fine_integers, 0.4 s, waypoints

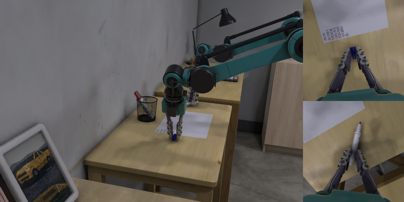R 749 -312 28, 14 17 -98, 77 -63 0, 16. L 740 134 25, 0 -29 -96, -100 0 0, 15. Camera 508 1320 539, 26 -92 -30, -96 -28 3
74855,-31238,2781,-27422,-12987,-3056,1590,74032,13358,2503,20614,-20627,3082,1526

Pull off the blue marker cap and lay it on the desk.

74816,-31210,2394,-27416,-12975,-3034,0,73993,13388,2143,20622,-20634,3072,31
